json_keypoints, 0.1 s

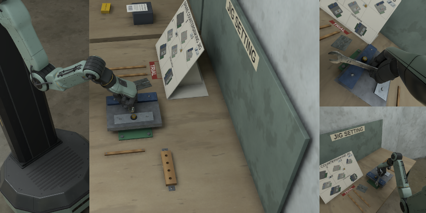R 505 189 80, -12 -5 -99, 55 83 -11, 0, tips 20 57 145, 30 64 149, 7 63 147, -14 52 67. Base. Camera 1446 -551 1223, -50 51 -70, 71 70 0
{"arm": {"points": [519.5, 194.4, 199.0, 499.1, 180.5, 81.1, 510.1, 197.1, 79.0], "thumb": [20.4, 56.7, 144.7], "index": [30.4, 64.3, 149.1], "middle": [7.1, 62.9, 147.3], "ring": [-14.2, 52.1, 67.3]}, "base": [0.0, 0.0, 0.000]}

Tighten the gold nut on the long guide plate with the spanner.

{"arm": {"points": [525.0, 205.4, 189.3, 499.3, 179.9, 74.4, 510.1, 196.2, 70.1], "thumb": [21.4, 70.4, 137.6], "index": [28.4, 55.3, 146.1], "middle": [6.9, 56.0, 144.0], "ring": [-14.2, 52.2, 67.4]}}
